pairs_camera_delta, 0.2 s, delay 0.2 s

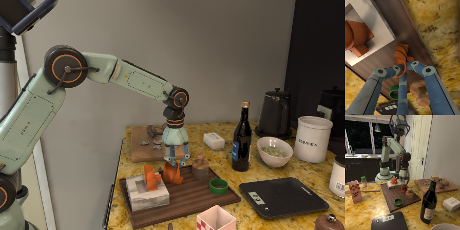R 11 179 914, 1 95 31, 68 -23 70, 7, tips 0 -4 145, 13 8 148, -13 8 148. Base. Camera 1493, 0 -95 -30

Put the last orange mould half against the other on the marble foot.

position x=-5 y=-25 z=-12 rotation rx=-0.1 ry=-6.3 rz=-1.9 grip=-7 thumb thumb_x=+0 thumb_y=+13 thumb_z=-8 index index_x=-12 index_y=-11 index_z=-8 middle middle_x=+12 middle_y=-11 middle_z=-8
